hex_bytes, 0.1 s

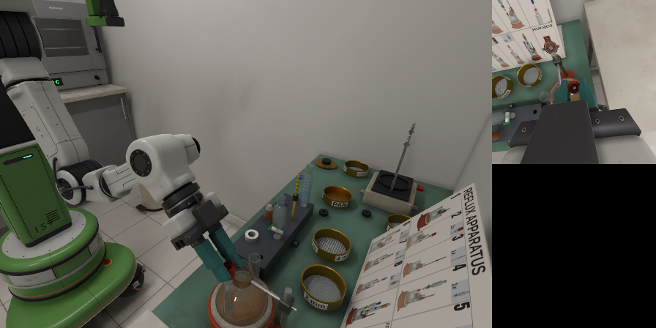R -23 356 296, 57 71 -42, -59 0 -81, 22. Base. Camera 553, 1 47 88, 100 -2 0

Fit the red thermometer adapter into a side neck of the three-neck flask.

7D580282D800800800FF8800800800
